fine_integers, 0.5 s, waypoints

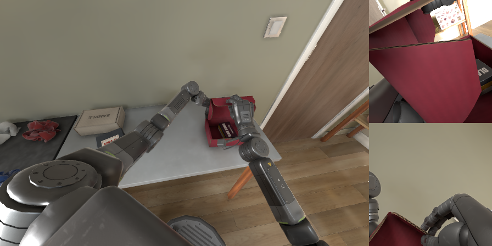R 572 120 997, 75 54 -39, 32 23 92, 1, tips 15 40 124, 24 56 126, 7 56 126, -10 43 56, -22 42 51. L 606 175 841, -9 -30 -95, -65 74 -17, 70, tips 14 -4 124, 23 -89 126, 7 -89 125, -10 -40 66, -22 -39 60. Base. Head 31 45. Camera 82 43 1378, 57 37 -74, 52 -85 -2
57235,12030,99675,10317,20189,13379,93,1525,3977,12442,2445,5566,12618,721,5574,12586,-986,4341,5573,-2171,4156,5083,60615,17452,84082,10027,-27485,3692,7018,1445,-360,12395,2340,-8887,12551,665,-8868,12510,-975,-4028,6626,-2151,-3891,5983,0,0,0,5472,7900

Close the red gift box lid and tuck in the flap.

57512,12083,99003,10429,20322,13225,1683,1569,2944,12437,2427,6602,12522,770,6687,12510,-986,4191,5873,-2171,4056,5333,60637,17461,84068,10029,-27477,3690,7147,1535,-246,12384,2339,-8910,12550,660,-8889,12512,-979,-4017,6646,-2121,-3898,5928,5,10,-1,5456,7896
